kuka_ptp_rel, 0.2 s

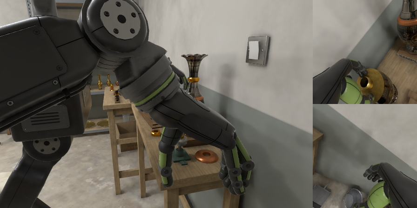R joints 104 115 -81 140 -98 78 -146, 287 -414 245, 0 0 -100, 99 -17 0, 69, tips 15 5 125, 21 89 126, 4 89 125, -12 90 122, -27 89 109. L joints 101 71 -101 94 95 -52 -2, 527 364 186, -1 0 -100, -92 40 1, 49, tips 15 -17 124, 24 -81 125, 7 -81 125, -10 -40 63, -21 -39 58. Torso joints 449. Base. Camera 178 -633 429, 22 93 -30, 97 -23 -2

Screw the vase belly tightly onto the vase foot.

R: GRIP(69.6)
L: PTP_REL {A1 1.32, A2 -0.30, A3 -1.18, A4 5.91, A5 -16.01, A6 -3.72, A7 28.29}
L: GRIP(49.4)
L: SET_index({index_x 0.1, index_y -2.3, index_z -0.1})
L: SET_middle({middle_x 0.5, middle_y -2.1, middle_z -0.2})
L: SET_ring({ring_x 0.0, ring_y 0.4, ring_z 1.9})
